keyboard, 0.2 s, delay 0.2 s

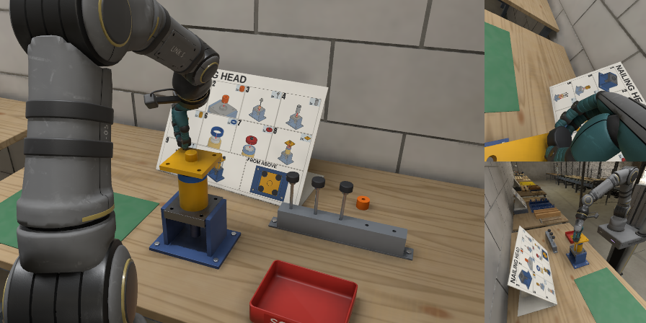R -115 384 804, 2 100 -1, -29 2 96, 21, tips 13 23 104, 20 57 105, 6 57 105. Base. Camera 605, 0 47 88, 100 0 0

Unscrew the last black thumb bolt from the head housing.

> q24 x15
